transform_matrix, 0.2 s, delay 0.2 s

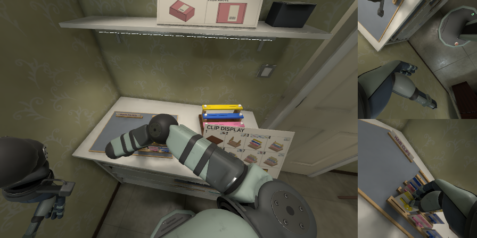R 559 8 92, 10 -5 -99, 85 -51 11, 0, tips 13 33 105, 20 44 105, 5 44 105, -8 34 50. L 266 251 337, -71 44 -55, -62 0 79, 81, tips 13 10 103, 18 -89 104, 3 -90 105, -11 -90 102. Base. Head -26 47. Camera 127 -33 717, 61 -30 -73, -43 -90 0
right matrix: 0.511 0.854 0.097 0.559 0.860 -0.508 -0.053 0.008 0.004 0.111 -0.994 0.092; gripper: 0.000; thumb: 0.013 0.033 0.105; index: 0.020 0.044 0.105; middle: 0.005 0.044 0.105; ring: -0.008 0.034 0.050
left matrix: -0.347 -0.617 -0.706 0.266 -0.896 -0.003 0.443 0.251 -0.275 0.787 -0.552 0.337; gripper: 0.081; thumb: 0.013 0.010 0.103; index: 0.018 -0.089 0.104; middle: 0.003 -0.090 0.105; ring: -0.011 -0.090 0.102
base: 0.000 0.000 0.000
head: -0.449 0.821

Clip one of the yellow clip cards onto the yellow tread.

right matrix: 0.511 0.855 0.092 0.560 0.860 -0.507 -0.062 -0.016 -0.007 0.111 -0.994 0.179; thumb: 0.014 0.041 0.102; index: 0.019 0.041 0.103; middle: 0.005 0.038 0.103; ring: -0.008 0.035 0.048
left matrix: -0.347 -0.617 -0.706 0.265 -0.896 -0.003 0.444 0.251 -0.276 0.787 -0.552 0.337
